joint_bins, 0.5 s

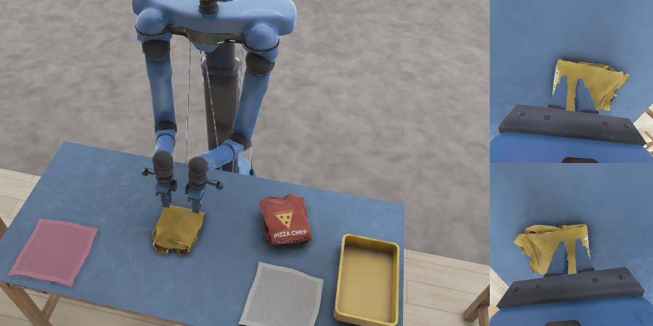R joints -18 17 103 -2 -109 -73, 537 -71 79, 20 3 -98, -98 0 -20, 19. L joints -20 18 102 -2 -109 -71, 538 55 77, 20 -3 -98, 98 -1 20, 19. Torso joints 619. Base. Camera 1587 454 1691, -63 -12 -77, -21 98 1

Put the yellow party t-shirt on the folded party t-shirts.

126 124 130 126 128 129 51 127 124 131 128 129 129 51 128 128 128 128
